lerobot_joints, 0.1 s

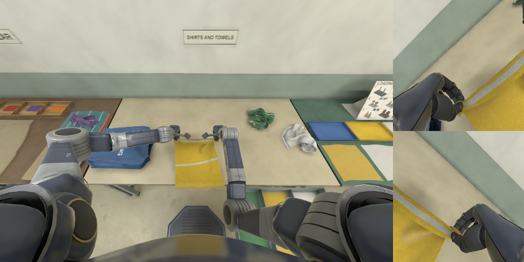R joints -43 19 43 80 -10 -56 -5, 543 -120 947, 0 0 -100, 100 8 0, 3, tips 19 40 123, 21 59 126, 4 58 125, -12 52 122, -27 55 110. L joints 34 65 -117 80 26 -45 78, 543 120 947, 0 0 -100, -100 10 0, 0, tips 11 -42 122, 21 -55 124, 4 -57 126, -13 -51 122, -28 -53 109. Torso joints 788. Base. Head 0 54. Camera 107 1 1639, 58 0 -81, 0 -100 0
{"right_j1.pos": -43.3, "right_j2.pos": 18.6, "right_j3.pos": 43.4, "right_j4.pos": 79.6, "right_j5.pos": -9.8, "right_j6.pos": -56.4, "right_j7.pos": -4.9, "right_grip.pos": 3, "right_thumb_x.pos": 19.3, "right_thumb_y.pos": 40.3, "right_thumb_z.pos": 122.8, "right_index_x.pos": 20.6, "right_index_y.pos": 59.0, "right_index_z.pos": 125.9, "right_middle_x.pos": 4.0, "right_middle_y.pos": 58.4, "right_middle_z.pos": 125.0, "right_ring_x.pos": -12.1, "right_ring_y.pos": 52.3, "right_ring_z.pos": 121.5, "right_little_x.pos": -27.2, "right_little_y.pos": 54.7, "right_little_z.pos": 109.6, "left_j1.pos": 34.2, "left_j2.pos": 65.5, "left_j3.pos": -116.6, "left_j4.pos": 79.6, "left_j5.pos": 25.5, "left_j6.pos": -44.9, "left_j7.pos": 77.6, "left_grip.pos": 0, "left_thumb_x.pos": 11.2, "left_thumb_y.pos": -41.9, "left_thumb_z.pos": 122.5, "left_index_x.pos": 20.9, "left_index_y.pos": -54.9, "left_index_z.pos": 124.4, "left_middle_x.pos": 4.0, "left_middle_y.pos": -57.0, "left_middle_z.pos": 125.8, "left_ring_x.pos": -12.5, "left_ring_y.pos": -50.7, "left_ring_z.pos": 121.7, "left_little_x.pos": -27.6, "left_little_y.pos": -52.7, "left_little_z.pos": 109.2, "t1.pos": 787.6, "forward.pos": 0.0, "left.pos": 0.0, "turn_left.pos": 0.0, "pan.pos": 0.0, "tilt.pos": 54.4}

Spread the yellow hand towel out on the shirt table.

{"right_j1.pos": -35.4, "right_j2.pos": 16.7, "right_j3.pos": 32.3, "right_j4.pos": 79.8, "right_j5.pos": -8.0, "right_j6.pos": -56.8, "right_j7.pos": -1.4, "right_grip.pos": 0, "right_thumb_x.pos": 17.2, "right_thumb_y.pos": 52.1, "right_thumb_z.pos": 118.1, "right_index_x.pos": 20.5, "right_index_y.pos": 47.8, "right_index_z.pos": 121.6, "right_middle_x.pos": 4.2, "right_middle_y.pos": 55.3, "right_middle_z.pos": 123.6, "right_ring_x.pos": -12.1, "right_ring_y.pos": 52.7, "right_ring_z.pos": 121.6, "right_little_x.pos": -27.1, "right_little_y.pos": 54.7, "right_little_z.pos": 109.6, "left_j1.pos": 34.2, "left_j2.pos": 65.5, "left_j3.pos": -116.5, "left_j4.pos": 79.7, "left_j5.pos": 25.6, "left_j6.pos": -45.0, "left_j7.pos": 77.6, "left_grip.pos": 0, "left_thumb_x.pos": 16.9, "left_thumb_y.pos": -54.0, "left_thumb_z.pos": 117.7, "left_index_x.pos": 20.3, "left_index_y.pos": -48.1, "left_index_z.pos": 121.7, "left_middle_x.pos": 3.8, "left_middle_y.pos": -50.8, "left_middle_z.pos": 123.0, "left_ring_x.pos": -12.5, "left_ring_y.pos": -50.7, "left_ring_z.pos": 121.7, "left_little_x.pos": -27.5, "left_little_y.pos": -52.7, "left_little_z.pos": 109.2, "t1.pos": 787.2, "forward.pos": -0.1, "left.pos": 0.0, "turn_left.pos": 0.0, "pan.pos": 0.1, "tilt.pos": 54.4}
